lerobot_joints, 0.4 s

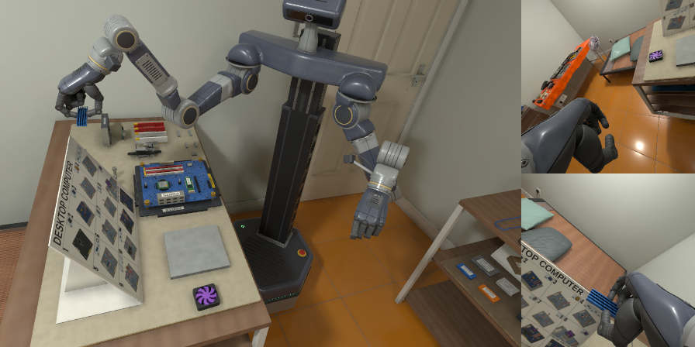R joints 12 84 3 58 -21 -107 17, 632 -381 370, 0 -1 -100, 74 -67 1, 9, tips 18 30 107, 18 62 109, 7 45 63, -10 43 56, -22 42 51. L joints 72 45 -46 116 46 -102 4, 431 353 182, 0 0 -100, -100 0 0, 4, tips 18 -33 107, 18 -61 108, 6 -43 74, -10 -40 66, -21 -39 59. Torso joints 539. Base. Camera 1140 305 797, -77 -27 -58, -42 90 14
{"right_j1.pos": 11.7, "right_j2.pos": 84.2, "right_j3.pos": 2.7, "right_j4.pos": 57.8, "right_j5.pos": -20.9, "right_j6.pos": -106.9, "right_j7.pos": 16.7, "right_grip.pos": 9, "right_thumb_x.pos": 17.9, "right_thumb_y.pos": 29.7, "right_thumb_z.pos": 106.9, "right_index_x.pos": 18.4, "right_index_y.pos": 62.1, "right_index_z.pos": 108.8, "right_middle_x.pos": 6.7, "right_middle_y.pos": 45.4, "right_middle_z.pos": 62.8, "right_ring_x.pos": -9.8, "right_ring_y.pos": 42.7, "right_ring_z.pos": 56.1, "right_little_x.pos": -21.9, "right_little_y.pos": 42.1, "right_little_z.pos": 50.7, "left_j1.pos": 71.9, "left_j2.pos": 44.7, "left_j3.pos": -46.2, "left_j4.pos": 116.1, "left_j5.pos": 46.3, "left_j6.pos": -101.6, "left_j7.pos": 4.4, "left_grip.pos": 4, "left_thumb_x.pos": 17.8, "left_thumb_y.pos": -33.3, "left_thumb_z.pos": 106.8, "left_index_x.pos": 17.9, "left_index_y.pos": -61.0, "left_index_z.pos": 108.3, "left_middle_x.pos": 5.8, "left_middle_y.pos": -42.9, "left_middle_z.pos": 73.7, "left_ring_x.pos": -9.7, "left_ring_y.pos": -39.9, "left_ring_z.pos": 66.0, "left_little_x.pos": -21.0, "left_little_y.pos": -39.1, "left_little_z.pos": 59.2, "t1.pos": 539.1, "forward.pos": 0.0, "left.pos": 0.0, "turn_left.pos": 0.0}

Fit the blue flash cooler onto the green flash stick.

{"right_j1.pos": 13.9, "right_j2.pos": 78.5, "right_j3.pos": -14.5, "right_j4.pos": 62.6, "right_j5.pos": 6.9, "right_j6.pos": -103.5, "right_j7.pos": 16.8, "right_grip.pos": 0, "right_thumb_x.pos": 18.2, "right_thumb_y.pos": 35.8, "right_thumb_z.pos": 103.7, "right_index_x.pos": 19.9, "right_index_y.pos": 52.1, "right_index_z.pos": 104.0, "right_middle_x.pos": 6.7, "right_middle_y.pos": 45.5, "right_middle_z.pos": 62.8, "right_ring_x.pos": -9.9, "right_ring_y.pos": 42.5, "right_ring_z.pos": 56.1, "right_little_x.pos": -21.4, "right_little_y.pos": 41.7, "right_little_z.pos": 50.9, "left_j1.pos": 72.0, "left_j2.pos": 44.5, "left_j3.pos": -46.2, "left_j4.pos": 116.1, "left_j5.pos": 46.3, "left_j6.pos": -101.6, "left_j7.pos": 4.3, "left_grip.pos": 4, "left_thumb_x.pos": 17.7, "left_thumb_y.pos": -33.4, "left_thumb_z.pos": 106.8, "left_index_x.pos": 17.9, "left_index_y.pos": -60.4, "left_index_z.pos": 108.2, "left_middle_x.pos": 5.7, "left_middle_y.pos": -43.1, "left_middle_z.pos": 74.1, "left_ring_x.pos": -9.8, "left_ring_y.pos": -40.0, "left_ring_z.pos": 65.6, "left_little_x.pos": -20.5, "left_little_y.pos": -39.5, "left_little_z.pos": 58.4, "t1.pos": 540.1, "forward.pos": 0.0, "left.pos": 0.0, "turn_left.pos": 0.0}
